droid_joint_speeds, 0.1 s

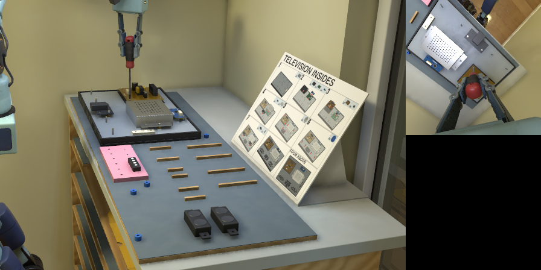R joints -77 49 -72 82 47 82 129, 470 326 212, 0 1 -100, -84 55 1, 30. Torso joints 396. Base. Camera 57 -1533 644, 32 88 -35, 95 -32 4

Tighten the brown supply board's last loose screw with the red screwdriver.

[0.07, -0.21, 0.30, 0.03, -0.26, -0.16, -1.27, 0.88, 0.000, 0.000, 0.000, 0.00]
